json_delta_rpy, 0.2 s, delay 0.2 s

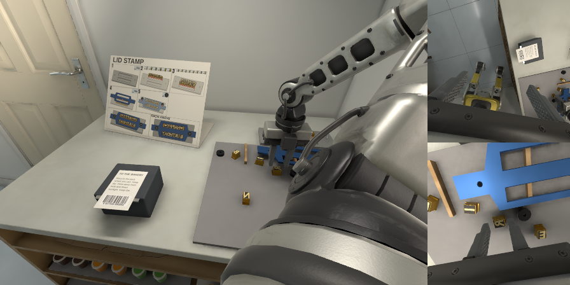R 181 -525 915, 0 0 -100, -87 -50 0, 33. L 402 -42 1276, 0 0 -100, 0 -100 0, 110. Base. Head -55 35. Camera 91 -72 1280, 47 -67 -58, -82 -58 0

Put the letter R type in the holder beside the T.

{"right": {"position": {"x": 0.0, "y": 0.1, "z": -7.5}, "rotation": {"roll": -0.1, "pitch": 0.0, "yaw": -0.6}}}
